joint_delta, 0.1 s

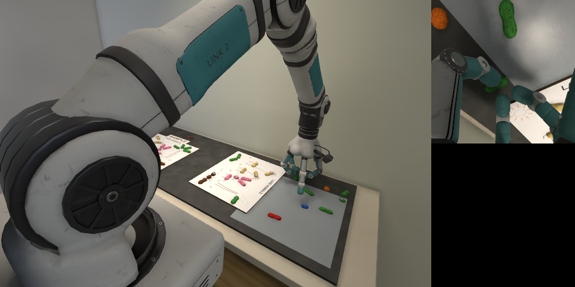R joints 7 52 79 -1 49 -97, 690 -83 35, 0 -1 -100, 0 100 -1, 21, tips 0 -18 133, 112 -36 130, 11 15 133, -11 15 133, -113 -37 129. Torso joints 669. Base. Camera -16 -209 453, 74 51 -43, 58 -81 3

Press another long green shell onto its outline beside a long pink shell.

R492512493503495506501t500500500i500500500m500500500r500500500l500500500 B500500500
